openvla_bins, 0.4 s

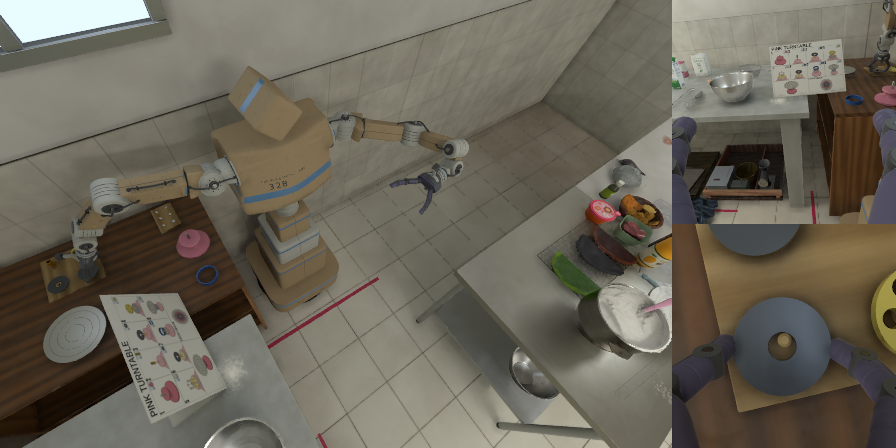R -996 187 1217, -48 58 66, -33 -82 47, 65, tips 0 -43 146, 0 39 147. L 261 -96 1100, -79 53 -31, -61 -67 41, 126, tips 0 75 146, 0 -74 147. Base. Camera 1235, 7 -52 -85

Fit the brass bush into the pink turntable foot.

163 127 131 128 128 128 102 128 128 128 128 128 128 128 128 128 128 128 128 255 128 128 128 128 128 128 128 128 128
